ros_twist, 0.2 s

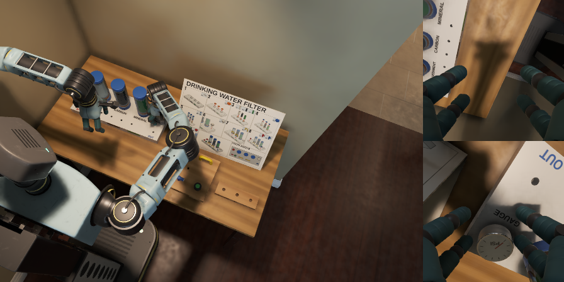R 552 -91 58, 0 0 -100, -55 84 0, 47, tips 19 -32 131, 19 31 131, -19 32 131, -19 -33 131. L 341 32 311, 0 -1 -100, -94 -33 0, 56, tips 19 36 130, 19 -36 131, -19 -36 131, -19 36 131. Base. Camera -35 -456 1322, 41 9 -91, 36 -93 8

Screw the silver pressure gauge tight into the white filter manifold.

right_twist: {linear: {x: 0.015, y: -0.021, z: 0.001}, angular: {x: 0.00, y: 0.00, z: 1.23}}
right_gripper: {position: 0.047}
right_thumb: {thumb_x: 0.000, thumb_y: 0.000, thumb_z: 0.000}
right_index: {index_x: 0.000, index_y: 0.000, index_z: 0.000}
right_middle: {middle_x: 0.000, middle_y: 0.000, middle_z: 0.000}
right_ring: {ring_x: 0.000, ring_y: 0.000, ring_z: 0.000}
left_twist: {linear: {x: 0.000, y: 0.000, z: 0.000}, angular: {x: 0.00, y: 0.00, z: 0.00}}
left_gripper: {position: 0.056}
left_thumb: {thumb_x: 0.000, thumb_y: 0.000, thumb_z: 0.000}
left_index: {index_x: 0.000, index_y: 0.000, index_z: 0.000}
left_middle: {middle_x: 0.000, middle_y: 0.000, middle_z: 0.000}
left_ring: {ring_x: 0.000, ring_y: 0.000, ring_z: 0.000}
cmd_vel: {linear: {x: 0.000, y: 0.000}, angular: {z: 0.00}}
